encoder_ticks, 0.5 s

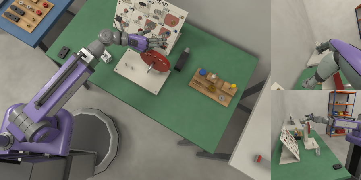R joints 35 98 25 101 54 -45, 507 -508 356, 54 -75 -38, -65 -66 38, 93, tips 15 -10 122, 24 103 119, 6 105 123, -8 31 78, -19 32 71. Torso joints 669. Base. Camera -1 -479 1201, 27 4 -96, 12 -99 -1
2441,3159,25,3194,2663,1538,93,15,-10,122,24,103,119,6,105,123,-8,31,78,-19,32,71,669,0,0,2048

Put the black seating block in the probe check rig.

2366,3101,10,3000,2516,1602,93,15,-10,122,24,103,119,5,105,123,-9,31,79,-18,32,71,669,0,0,2048
